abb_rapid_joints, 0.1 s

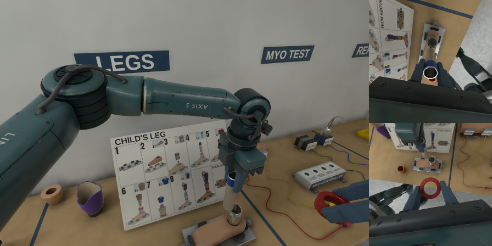R joints 112 78 -85 138 -74 72 14, 345 -192 325, 34 41 -85, 76 -65 -1, 47. L joints 107 4 -103 80 -72 82 13, 454 -45 231, 1 2 -100, -86 -50 -2, 29. Torso joints 395. Base. Camera 119 17 571, 87 17 -47, 19 -98 0
T_ROB_R: MoveAbsJ [111.6,78.0,-84.8,138.2,-74.0,72.3,13.8], vmax, fine, tool0;
T_ROB_R: g_MoveTo 46.6;
T_ROB_L: MoveAbsJ [107.0,3.9,-103.1,80.4,-71.8,82.4,13.5], vmax, fine, tool0;
T_ROB_L: g_MoveTo 29.0;
Set_torso [394.5];
Set_base [0.0,0.0,0.0];

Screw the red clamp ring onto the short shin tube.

T_ROB_R: g_MoveTo 37.2;
T_ROB_L: MoveAbsJ [106.8,3.4,-103.1,79.6,-71.8,82.5,13.2], vmax, fine, tool0;
T_ROB_L: g_MoveTo 0.0;
Set_base [-0.2,0.1,0.0];
